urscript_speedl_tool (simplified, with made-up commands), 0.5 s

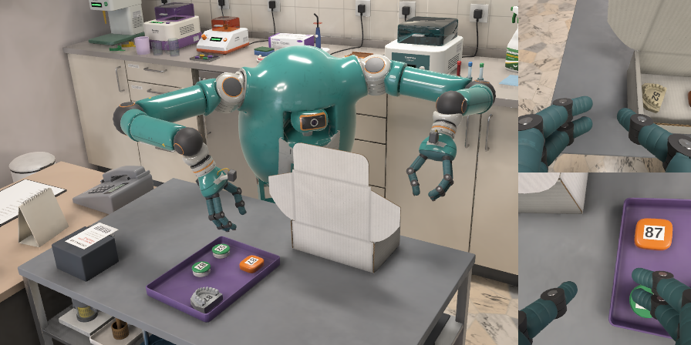R -112 759 1397, 43 90 -7, -44 14 -89, 54, tips 0 -36 145, 12 35 147, -12 35 147. L 363 690 1348, -38 74 -56, -83 0 56, 24, tips 0 21 146, 12 -20 147, -12 -20 147. Base. Camera 853, -3 41 91, 100 7 0

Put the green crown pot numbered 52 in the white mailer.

right: speedl(in_tool([-0.043, 0.086, -0.015, -0.14, -0.03, -0.22]), a=5)
right: rq_move(145)
right: set_thumb([0.000, 0.000, 0.000])
right: set_index([0.000, 0.000, 0.000])
right: set_middle([0.000, 0.000, 0.000])
left: speedl(in_tool([0.000, 0.000, 0.000, 0.00, 0.00, 0.00]), a=5)
left: rq_move(206)
left: set_thumb([0.000, 0.000, 0.000])
left: set_index([0.000, 0.000, 0.000])
left: set_middle([0.000, 0.000, 0.000])
set_base([0.000, 0.000, 0.000])
